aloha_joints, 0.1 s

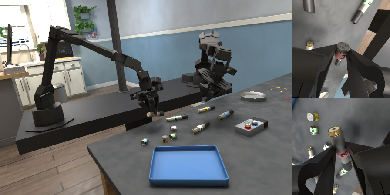R joints 56 24 94 -17 47 -54, 377 -85 75, 33 10 -94, -81 -48 -33, 19. L joints 35 51 44 16 106 133, 437 141 99, -44 -1 -90, -89 -11 43, 19. Camera 1051 -428 370, -87 41 -29, 45 89 -10
[0.613, 0.883, 0.759, 0.274, 1.859, 2.324, 0.29, 0.969, 0.427, 1.637, -0.298, 0.825, -0.943, 0.29]

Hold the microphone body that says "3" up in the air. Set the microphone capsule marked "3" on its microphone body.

[0.560, 0.834, 0.798, 0.473, 1.908, 2.111, 0.14, 1.065, 0.427, 1.635, -0.584, 0.823, -0.924, 0.14]
